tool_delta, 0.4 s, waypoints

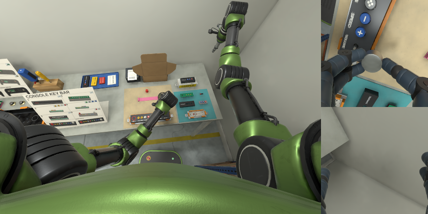R 374 527 754, 14 71 70, 14 -71 69, 126, tips 0 -75 146, 12 74 147, -12 74 147. L 22 802 377, 2 100 -3, -40 3 91, 21, tips 0 18 144, 12 -20 146, -12 -20 146. Camera 895, 0 90 43, 100 0 0

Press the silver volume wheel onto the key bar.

R500500500t500500500i500500500m500500500 L504462513502500505486t500487495i500513495m500512496
